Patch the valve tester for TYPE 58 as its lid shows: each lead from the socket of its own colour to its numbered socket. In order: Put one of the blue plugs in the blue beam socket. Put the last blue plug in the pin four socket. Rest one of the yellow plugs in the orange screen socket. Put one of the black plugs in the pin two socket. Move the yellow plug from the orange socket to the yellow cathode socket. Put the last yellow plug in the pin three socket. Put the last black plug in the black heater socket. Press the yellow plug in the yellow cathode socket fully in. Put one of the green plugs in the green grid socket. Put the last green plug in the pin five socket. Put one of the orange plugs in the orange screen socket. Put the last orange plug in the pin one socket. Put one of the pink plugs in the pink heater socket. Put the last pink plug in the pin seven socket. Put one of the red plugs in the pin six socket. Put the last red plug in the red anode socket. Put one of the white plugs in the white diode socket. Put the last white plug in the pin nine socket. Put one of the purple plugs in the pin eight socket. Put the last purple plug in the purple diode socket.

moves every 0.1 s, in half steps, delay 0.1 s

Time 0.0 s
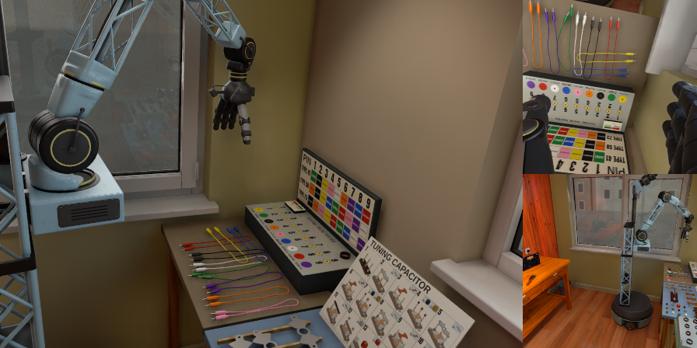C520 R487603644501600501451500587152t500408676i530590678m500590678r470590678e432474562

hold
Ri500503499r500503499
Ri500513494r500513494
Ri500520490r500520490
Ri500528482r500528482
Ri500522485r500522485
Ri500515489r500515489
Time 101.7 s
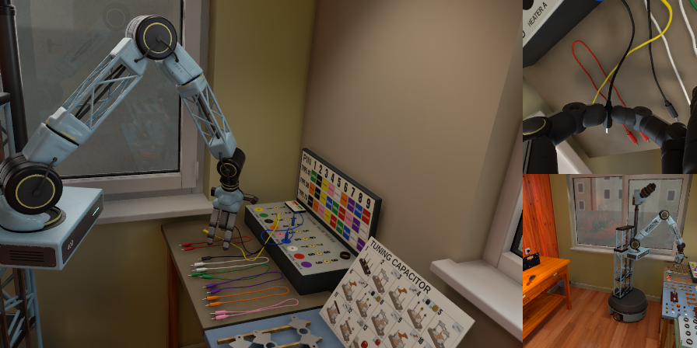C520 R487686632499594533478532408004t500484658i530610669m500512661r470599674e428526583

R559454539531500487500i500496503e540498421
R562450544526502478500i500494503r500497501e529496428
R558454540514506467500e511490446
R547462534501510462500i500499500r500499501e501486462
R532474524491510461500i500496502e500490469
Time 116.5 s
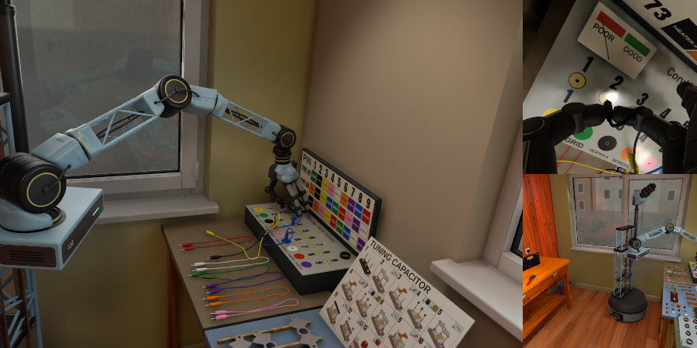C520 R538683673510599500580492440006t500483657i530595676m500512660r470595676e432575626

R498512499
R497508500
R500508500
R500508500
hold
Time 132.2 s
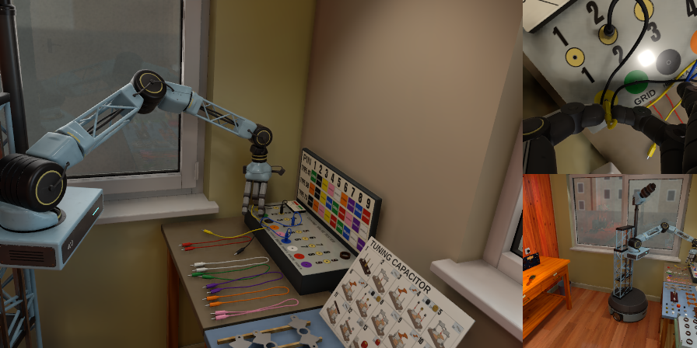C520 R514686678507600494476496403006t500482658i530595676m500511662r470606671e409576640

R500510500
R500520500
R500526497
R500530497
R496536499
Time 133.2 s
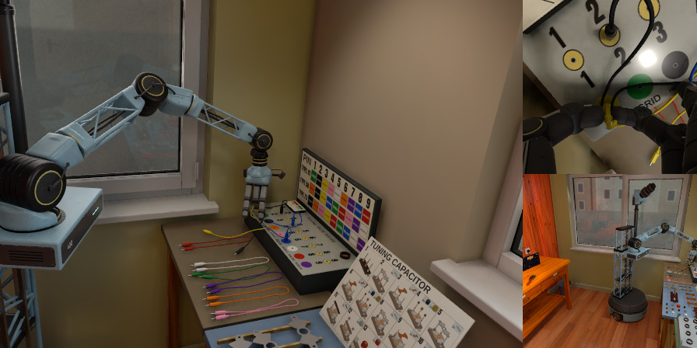C520 R515690678507600494476496403006t500482656i530596676m500511659r470606671e411578641

hold
hold
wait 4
R494516498t500514495m500477488
R494504498t500511496i500504498m500481490r500504497
R494502498t500503499i500516491m500495496r500505496
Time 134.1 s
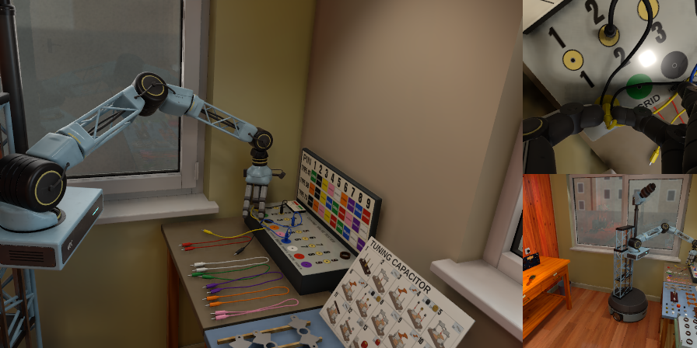C520 R515689678507600494476496403006t500481657i530596676m500511660r470607671e411577640

Rt500495500i500522487m500509499r500512491
Rt500493501m500513500r500513491
Rt500493501i500515489m500513500r500512491
Rt500494501i500510491m500507501r500506495
Rt500498500r500508493
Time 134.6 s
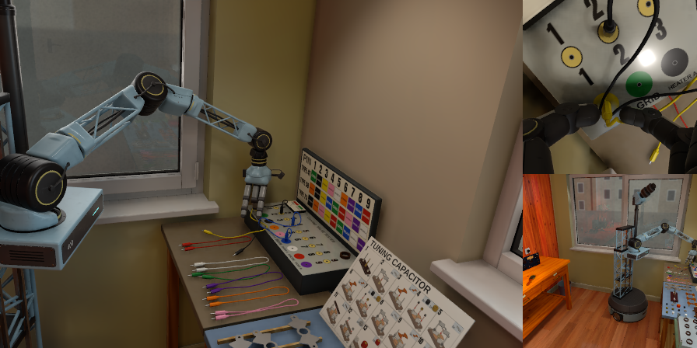C520 R514690678507600494476495403025t500475658i530620662m500523660r470618663e410577641

hold
Ri500505496m500499500
Ri500505496
R501498498
R503492497i500503497
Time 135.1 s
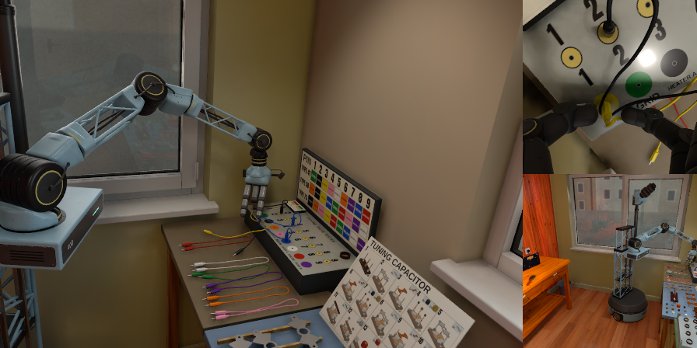C520 R514690677507600494476496403026t500474657i530623658m500524660r470624657e410577640

R502490494
R501494493
R499502494
R498510499
R498514499
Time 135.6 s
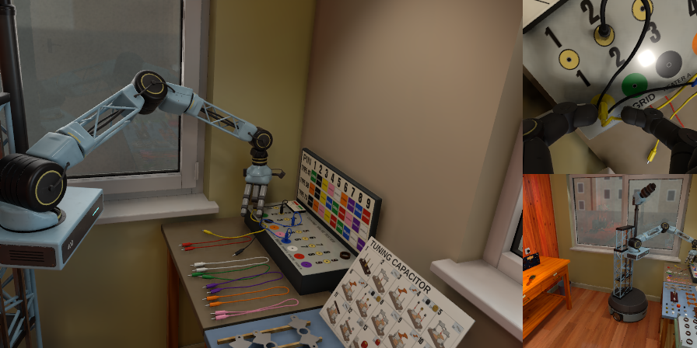C520 R514689676507600494476496403026t500474657i530625657m500523660r470624657e410576640

R500516500t500501501
R501512498
hold
R500502500
R501502506
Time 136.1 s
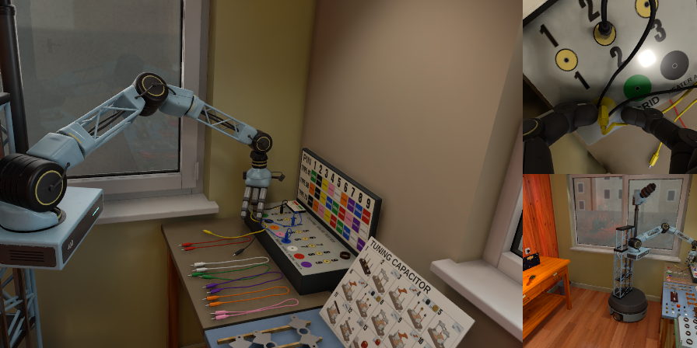C520 R514691677507600494476496403026t500474658i530625657m500523660r470624657e411578640

R501496508
R501486506
R502484501e496498502
hold
R500500500
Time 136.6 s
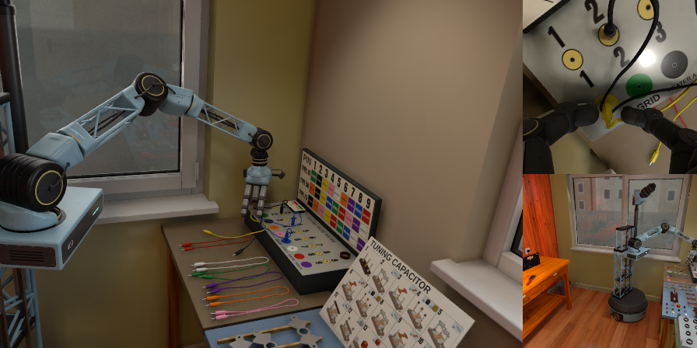C520 R515689678507600494476496403025t500475658i530625657m500523660r470624657e411578641

hold
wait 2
Rt500502500m500498500
Rt500505500m500495500
hold
Rt500504500m500495500
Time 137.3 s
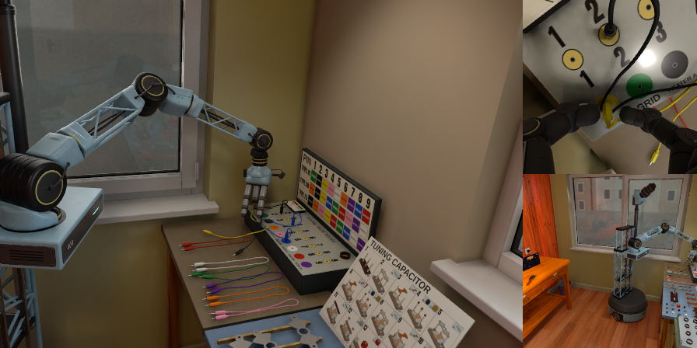C520 R515690678507600494476496403020t500477658i530625657m500521660r470624657e410578641

Rt500503500m500495500
Rt500503500m500495500
Rt500498499m500495500
Rm500495500
Rm500494499
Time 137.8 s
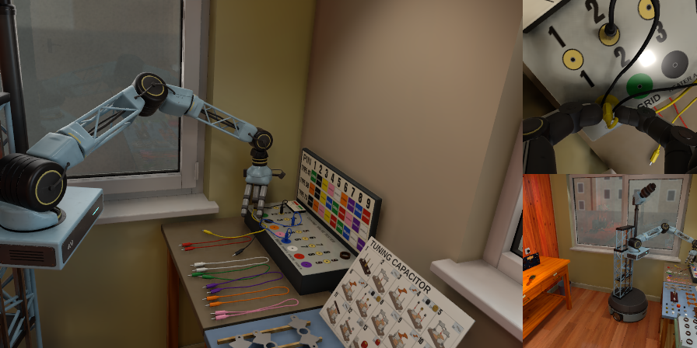C520 R515690678507600494476496403013t500478658i530625657m500515661r470624657e410578641

Rm500494499
Rm500494499
Rm500494499
Rt500504499m500496497
Rt500509497i500494505m500488493r500495504
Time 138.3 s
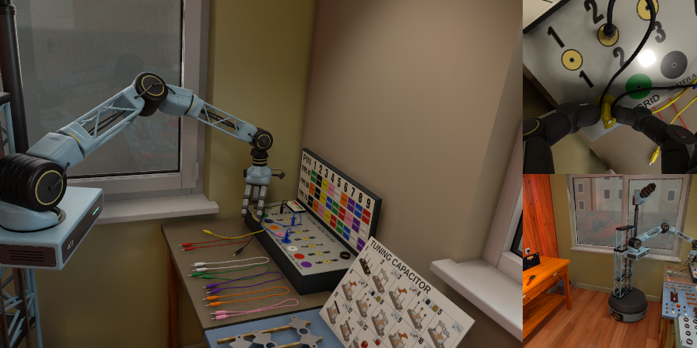C520 R515689677507600494476496403011t500477658i530625657m500511661r470624657e410578641

Rt500514494i500493506m500481488r500493506
Rt500514493i500493506m500479486r500493506
Rt500513493i500492506m500478486r500492506
Ri500492506r500492506
Rt500513493i500492506r500492506
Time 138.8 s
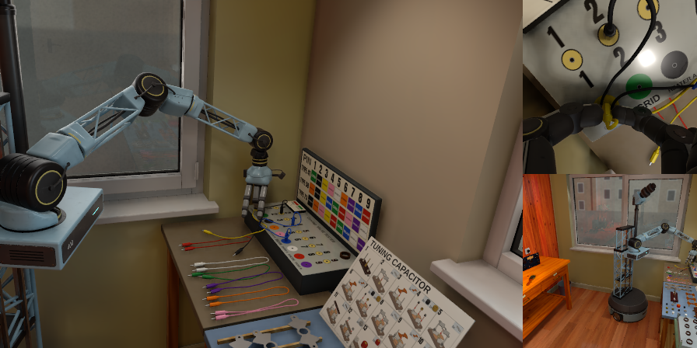C520 R515690678507600494476495403007t500481657i530615664m500511661r470615665e410578641

Ri500492505r500492505
Ri500492505r500492505
Ri500492505r500493504
R499496502i500492505r500493504
R499494502r500494503
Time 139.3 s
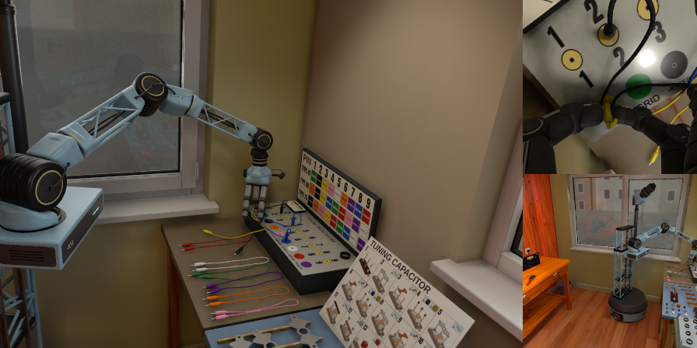C520 R515690678507600493476495403006t500481657i530604672m500511661r470603673e410578641

R499488502i500496502r500495502
R499480502498500499500t500513493m500477485r500496502
R499468502r500496502
R499454502500500497500t500514493i500498501m500476484r500496501
R499446502i500498501
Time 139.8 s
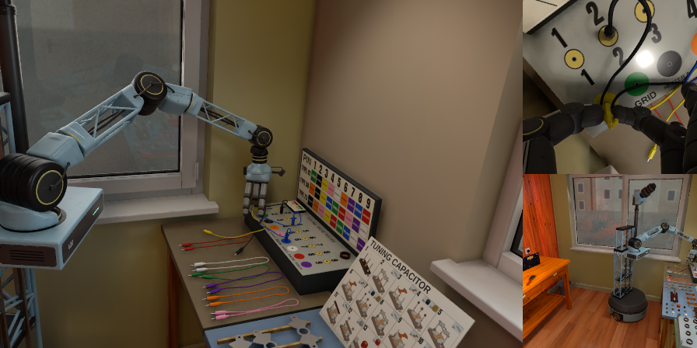C520 R515684678508599492476494403006t500482658i530599675m500511662r470596676e409575641

R500446500498500499500r500499500
R500446500
R500450500
R500460500
R501476498
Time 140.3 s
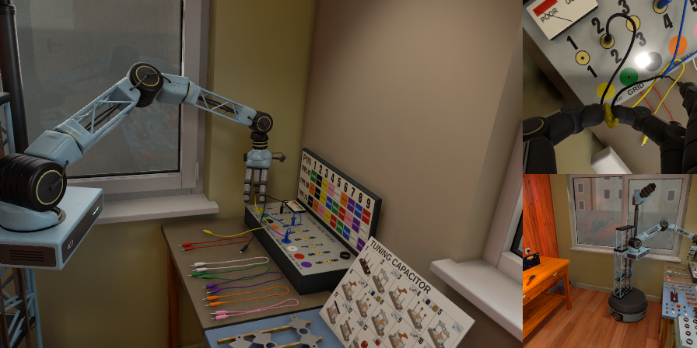C520 R515671678509599492476494403006t500482658i530598675m500511662r470595676e407569639

R500488497
R500494500
hold
hold
hold
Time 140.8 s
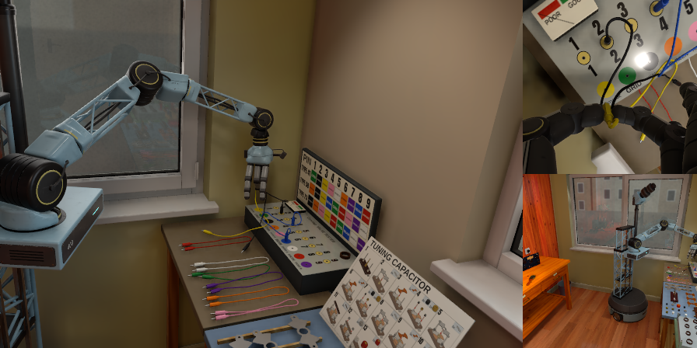C520 R515670678509599492476494403006t500482658i530598675m500511662r470595676e407568638

R500498497
R500500497
R500508500
R500520500e501514506
R501534498e502522510
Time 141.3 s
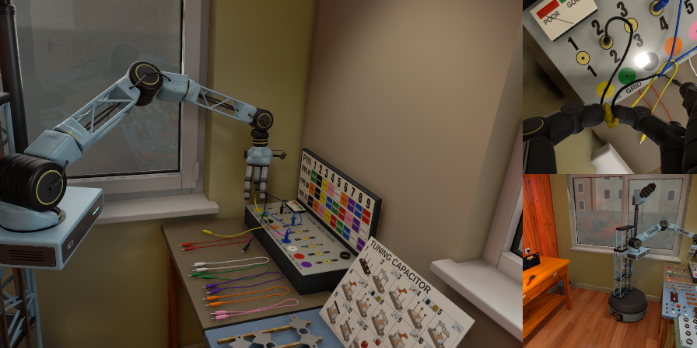C520 R515671678509599492476494403006t500482658i530598675m500511662r470595676e407568638

R500544497
R500548497
R500544497500500500500
R500534497
R498522499
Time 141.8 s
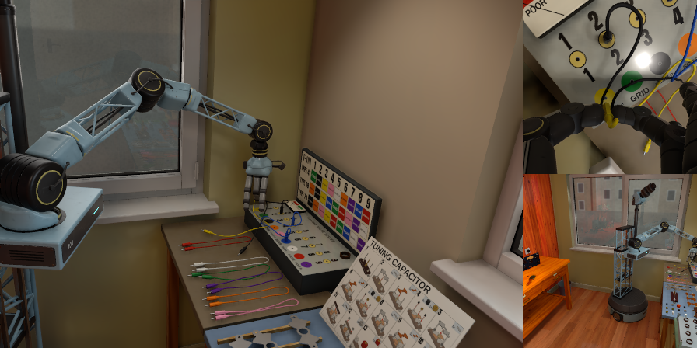C520 R515682677508599491476494403006t500482658i530598675m500511662r470595676e408574640

R500508500
hold
hold
hold
hold
R498504499500500503500
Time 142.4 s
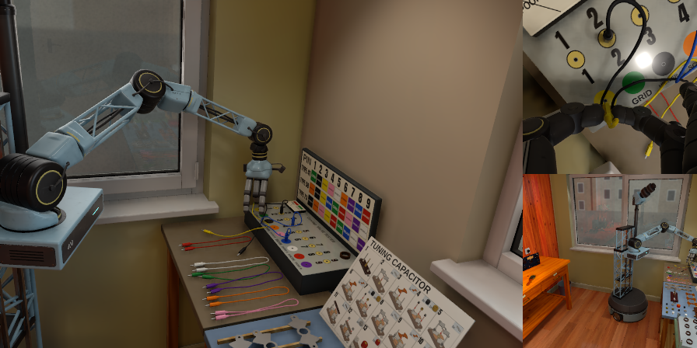C520 R515684677509599491476494403006t500482658i530598675m500511662r470595676e409576641

R498508499501500506500
R498510499
R498508499
R498508499
R501508498
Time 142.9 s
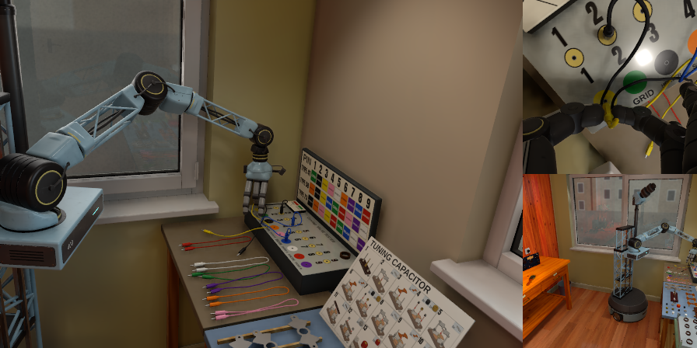C520 R514686678506599492477493403006t500482658i530598675m500511662r470595676e410577640

R501506498
hold
hold
hold
R498504499502500501500
R501506498
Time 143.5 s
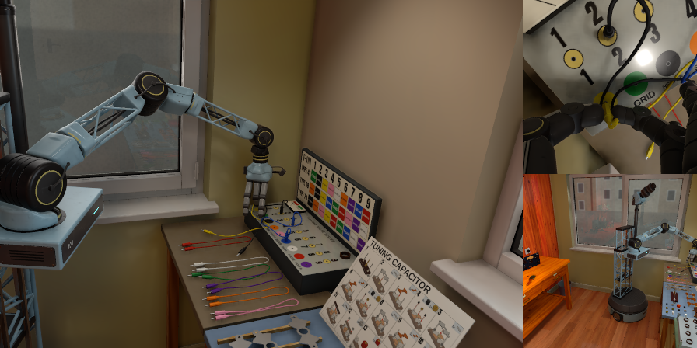C520 R515687678506599492476493403006t500482658i530598675m500511662r470595676e411577640

R501508498
R500510500
hold
hold
R498502499
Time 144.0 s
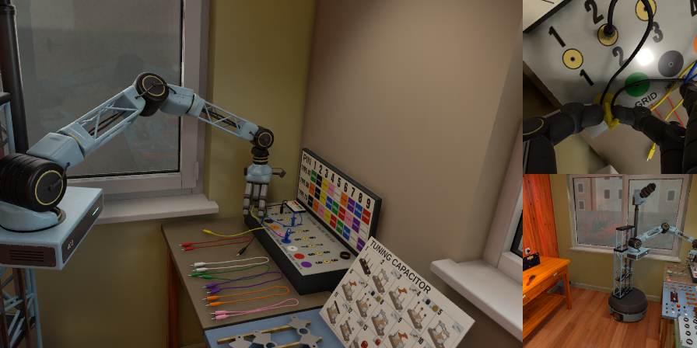C520 R515688677506600492477494403006t500482658i530598675m500511662r470595676e411578640

hold
Ri500499500
Rt500510495i500506496m500484489r500508497
Rt500502498i500516490m500498495r500517491
Rt500496500i500517490m500508498r500522487
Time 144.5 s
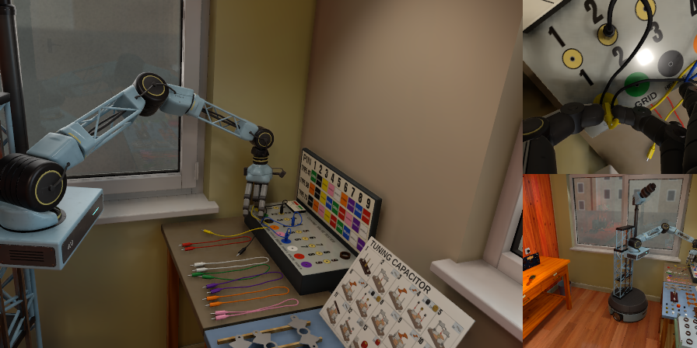C520 R515688677506600492476494403006t500482658i530598675m500511662r470596675e411577640

Rt500495500i500516489m500509498r500517489
Rt500495501i500514490m500509499r500514489
Ri500511491m500505500r500509492
Rt500499500m500501500
Rm500499501
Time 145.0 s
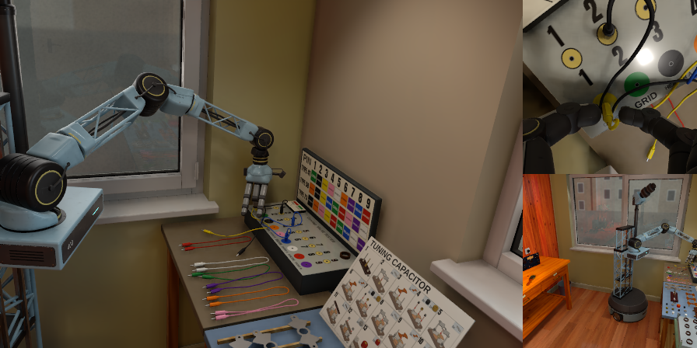C520 R514688677506600492476494403021t500477658i530623658m500521659r470620661e411578640

Ri500503497
R500498500
R500492503499500504500i500505496
R502488504501500508500t500502500i500503497m500498500
Rt500501500m500498499
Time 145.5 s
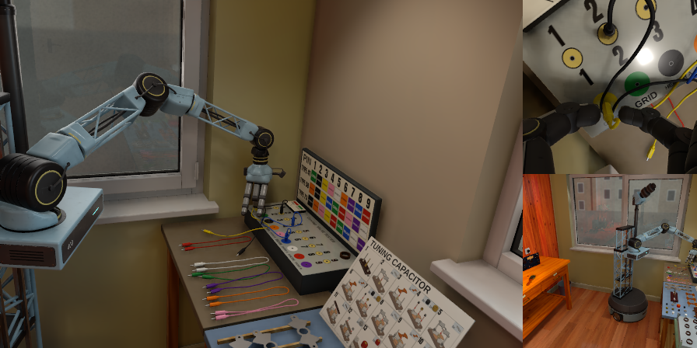C520 R514687678504600492477493403020t500477658i530624658m500520660r470620661e413578640

R500500500t500504499i500498502m500494497r500503498
R499510502t500502500i500501499m500498500r500505496
R500520500t500502499i500499501m500497499r500503497
R501526498t500500501i500500499m500501501r500503497
R501524498t500499500i500503497
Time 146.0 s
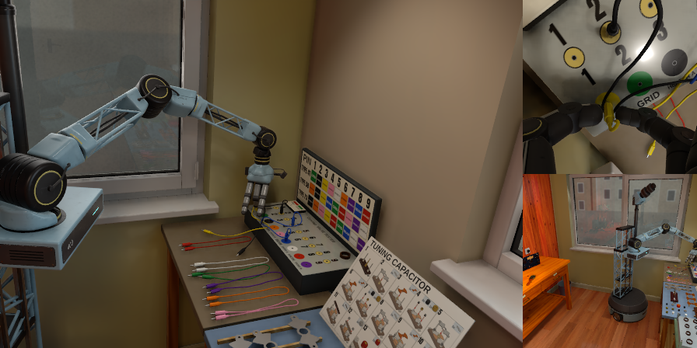C520 R515690678502600492477493403013t500480657i530622659m500516659r470622659e414580640

R500514500m500502501r500505496
Rt500498500i500503497m500503501
Ri500505496m500504501r500503497
Rt500498500m500503500
hold
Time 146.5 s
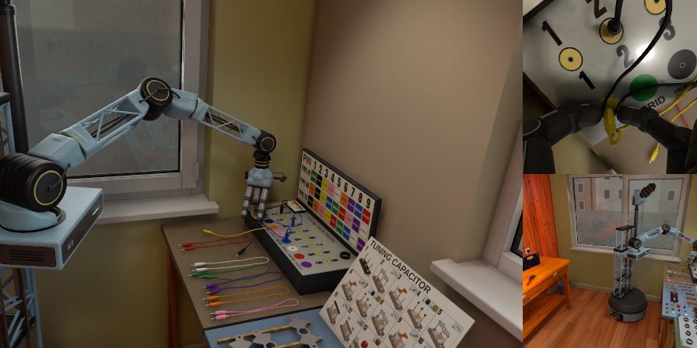C520 R515692678502600493477493403017t500478657i530621660m500519660r470625657e415581640

Rt500498501i500503497
R501492498
R501484498
R498478499
R497478497
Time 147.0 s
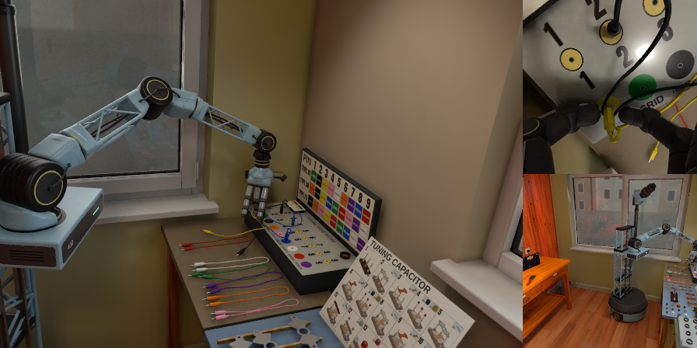C520 R515691678502600493477493403021t500477658i530623659m500521660r470625656e415580640

R498486499
R500494497
hold
hold
R500498500
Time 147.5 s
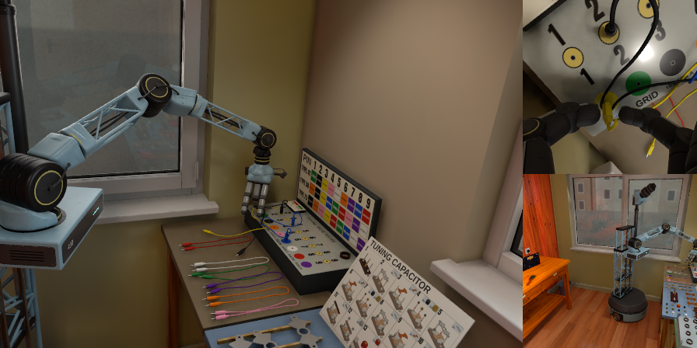C520 R514688678502600493477493403021t500476658i530622659m500521660r470625656e414578639

R500496500t500503500i500502498m500498500
Rt500506500m500495500
hold
Ri500503497m500495500
Rt500499499m500495500
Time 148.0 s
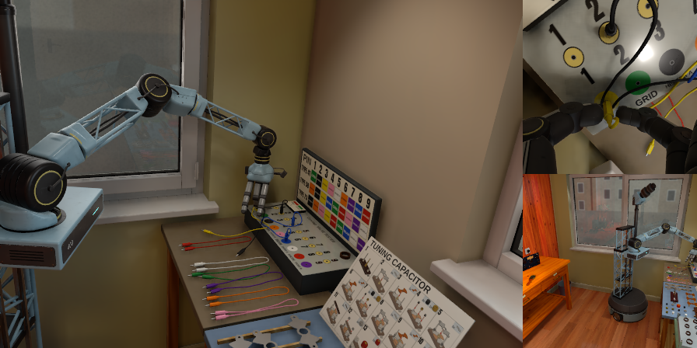C520 R514687678502600493477493403012t500481658i530621660m500517660r470625656e414578639

Rm500495500
Rm500495500
Rm500494500
Rm500494500
Rt500501500m500494499
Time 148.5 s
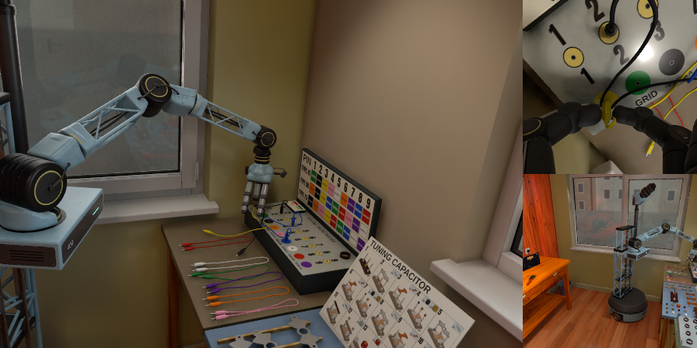C520 R514687678502600493477493403011t500478658i530621660m500512661r470625656e414578639

Rt500504499m500495497r500499501
Rt500509496i500501499m500488492r500494505
Rt500514493i500497503m500481487r500493506
Rt500515492i500493505m500479486r500493506
Ri500492506r500492506
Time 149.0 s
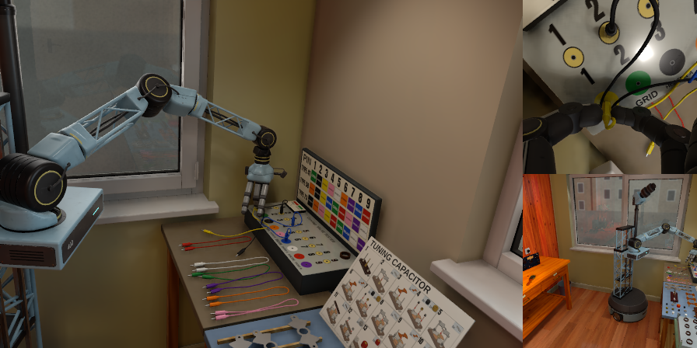C520 R514688678502600493477493403006t500480658i530619662m500510660r470620661e414578639

Ri500492506r500492506
Ri500492505r500492506
Ri500493505r500492505
Ri500496503r500492505
Ri500496502r500492505
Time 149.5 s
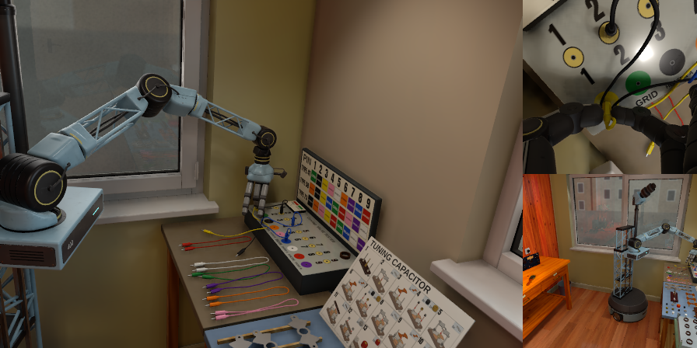C520 R514688678502600493477493403006t500481657i530607671m500510660r470607670e414578639

Ri500501499r500492505
Re496506505
R501496498
hold
hold
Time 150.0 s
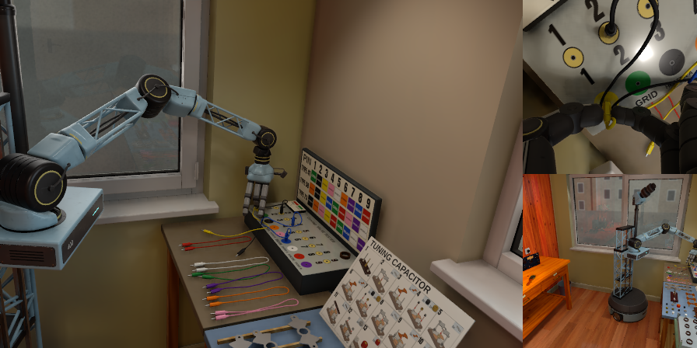C520 R515688678502600492477493403006t500481657i530603674m500510660r470599675e413579640

R498496499
hold
hold
R498494499
R498490499500500497500
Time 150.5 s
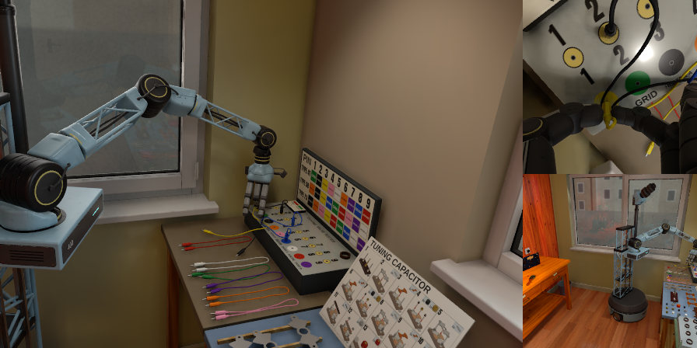C520 R514687678502600493477493403006t500481657i530603674m500510660r470599675e413579640

R497480500499500494500
R497468500499500492500
R497456500
R498448499500500497500
R498444499500500497500
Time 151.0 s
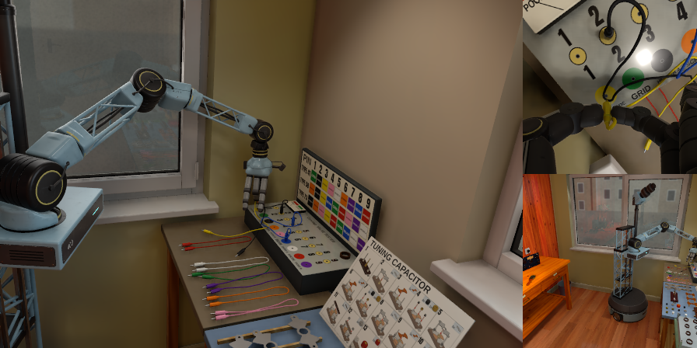C520 R514680678506600492476494403006t500481657i530603674m500510660r470599675e409574640

R498446499
R499458502
R501474498
R501488498
R500494500
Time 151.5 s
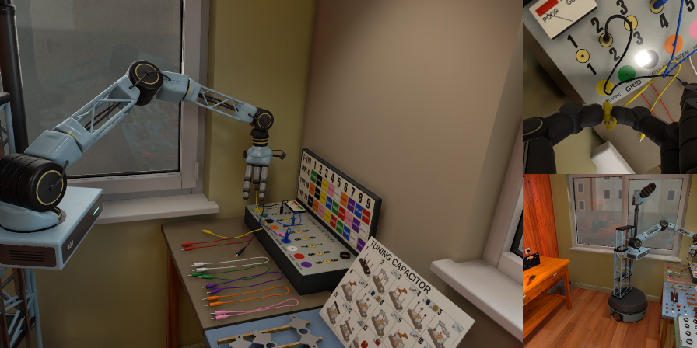C520 R514669678508599492476494403006t500481657i530603673m500510660r470599675e407568638

hold
hold
hold
hold
R493510499
R484522497
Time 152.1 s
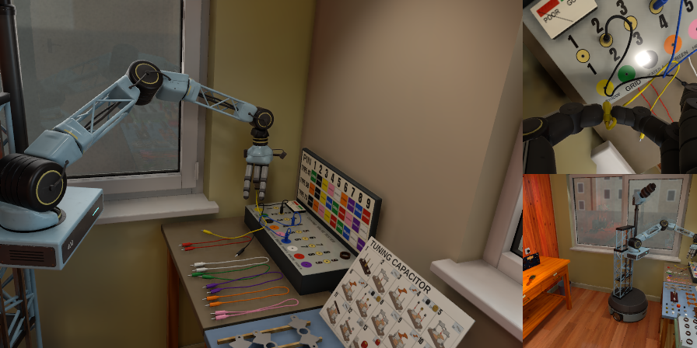C520 R514669678508599492476494403006t500481657i530603673m500510660r470599675e407568638

R477532496
R478534495
R484536497
R493538499e500520510
R500536500e502524510
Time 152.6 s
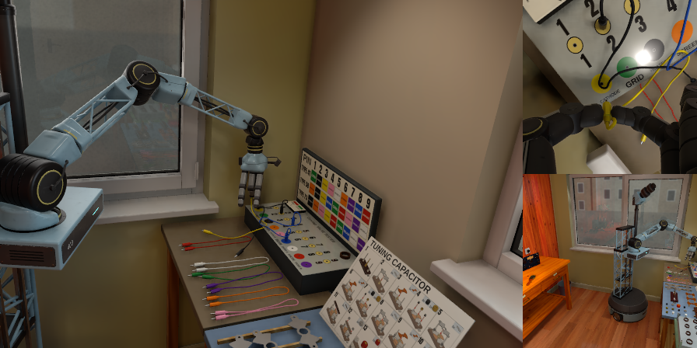C520 R509679677507599492476494403006t500481657i530603674m500510660r470599675e404570640

R503532500e506522508
R507520498
R513510500
R517504501
R517502501
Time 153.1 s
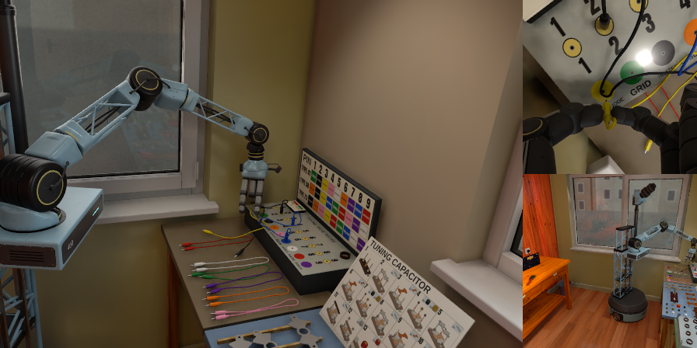C520 R511684677507599492476494403006t500481657i530603674m500510660r470599675e406573641

R516500500
R513498500502500501500
hold
hold
hold
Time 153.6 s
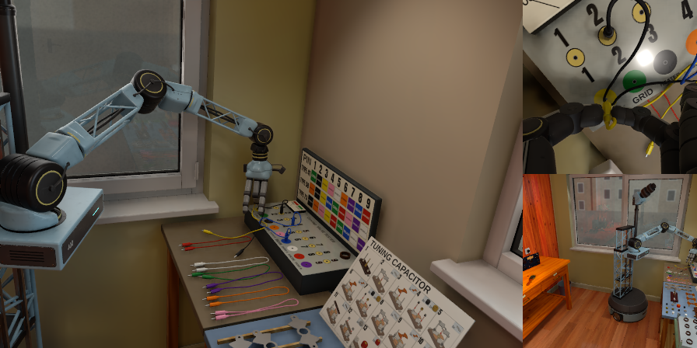C520 R514684678507599493476494403006t500481657i530603674m500510660r470599675e410575640

hold
R504502498498500499500
R509504495
R516502490
R520500485
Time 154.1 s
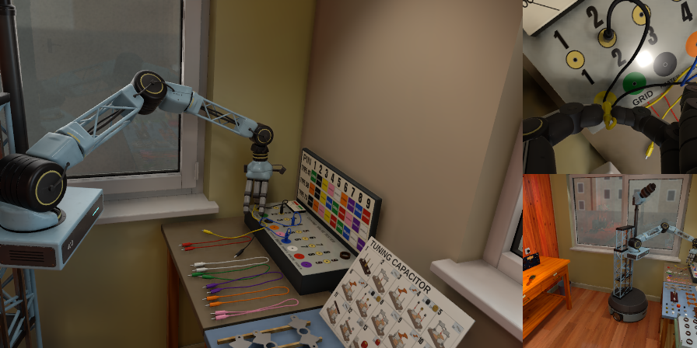C520 R516685677507599492477494403006t500481657i530603674m500510660r470599675e411576640

R521500484
R520500485
R519500487
R513498490
R500498500
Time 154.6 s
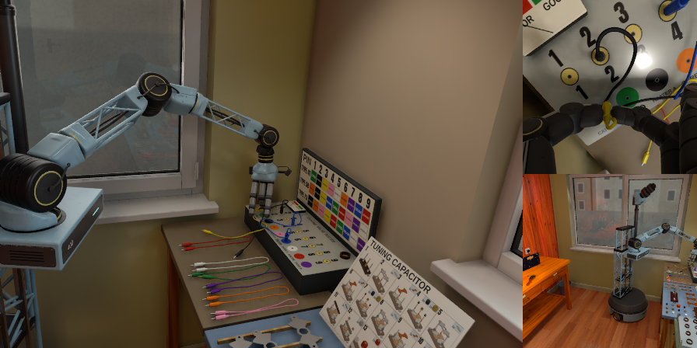C520 R521685673507599492476494403006t500481657i530603673m500510660r470599675e415577638

R484498510
R474500515
R474500515
R477500515
R481498513
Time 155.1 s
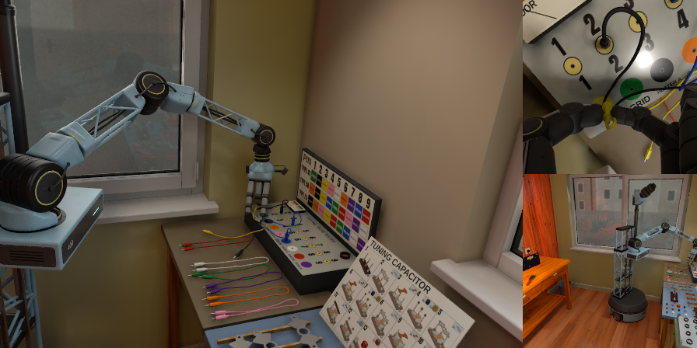C520 R516685677507599492477494403006t500481657i530603674m500510660r470599675e411576640

R489498507
R496498502
hold
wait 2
R495500506
R490500512
